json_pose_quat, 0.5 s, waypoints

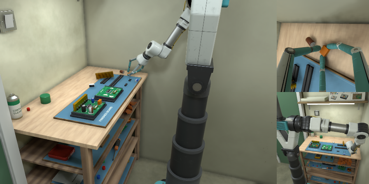R 468 -614 17, 63 -26 -73, -68 28 -68, 22, tips 0 -13 200, 18 8 200, -18 9 200. Base. Camera 17 828 567, 23 -88 -42, -96 -27 3
{"arm": {"position": [0.468, -0.614, 0.017], "rotation": [0.204, -0.518, 0.774, -0.303], "gripper": 0.022, "thumb": [0.000, -0.013, 0.200], "index": [0.018, 0.008, 0.200], "middle": [-0.018, 0.009, 0.200]}, "base": [0.000, 0.000, 0.000]}

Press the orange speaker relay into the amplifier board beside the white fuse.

{"arm": {"position": [0.469, -0.614, 0.017], "rotation": [0.205, -0.521, 0.772, -0.302], "gripper": 0.007, "thumb": [0.000, -0.001, 0.197], "index": [0.008, 0.004, 0.197], "middle": [-0.008, 0.005, 0.196]}, "base": [0.000, 0.000, 0.001]}
